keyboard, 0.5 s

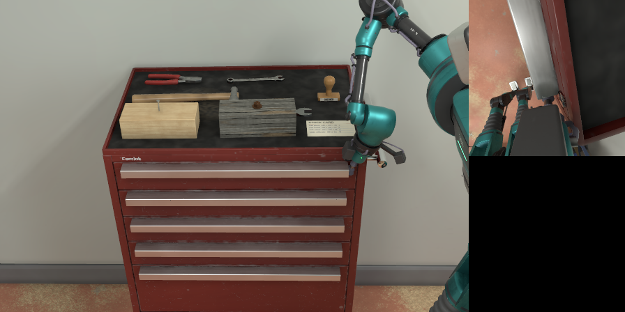R 253 978 1299, -29 94 20, 5 -19 98, 40. Camera 1887, -2 58 82, 100 4 0

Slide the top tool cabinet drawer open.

> a2 s25
